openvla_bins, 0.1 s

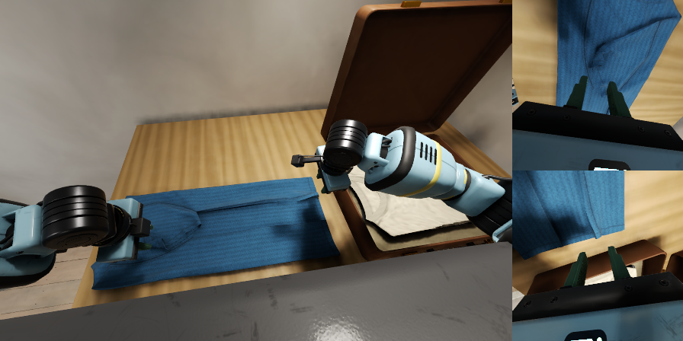R 194 36 569, 10 42 90, -15 -89 43, 36. L -263 158 469, -3 44 90, -14 -89 43, 35. Base. Head -8 52. Camera 1355, 0 -61 -79

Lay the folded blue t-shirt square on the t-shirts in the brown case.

128 127 127 127 128 128 84 128 127 128 127 128 128 81 128 128 128 128 128
